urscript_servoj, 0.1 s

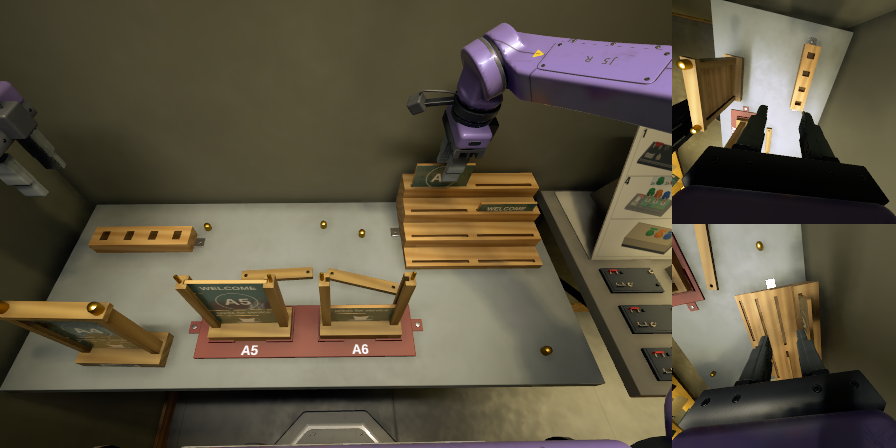R joints 127 36 47 89 94 84 -76, 570 -221 211, 7 1 -100, 100 0 7, 36. L joints 136 73 59 96 -31 -128 -24, 472 428 302, 0 0 -100, 100 0 0, 46. Torso joints 730. Head -1 54. Camera 123 -2 655, 58 -1 -81, -2 -100 0
servoj([2.2144, 0.6268, 0.8225, 1.5496, 1.6449, 1.4590, -1.3256]) # right
rq_move(157) # right
servoj([2.3685, 1.2775, 1.0382, 1.6722, -0.5382, -2.2324, -0.4158]) # left
rq_move(131) # left
set_torso([0.730])
set_head([-0.0164, 0.9508])

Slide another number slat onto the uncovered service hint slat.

servoj([2.2013, 0.6204, 0.8184, 1.5173, 1.6387, 1.4516, -1.3441]) # right
servoj([2.3690, 1.2779, 1.0379, 1.6725, -0.5373, -2.2335, -0.4151]) # left
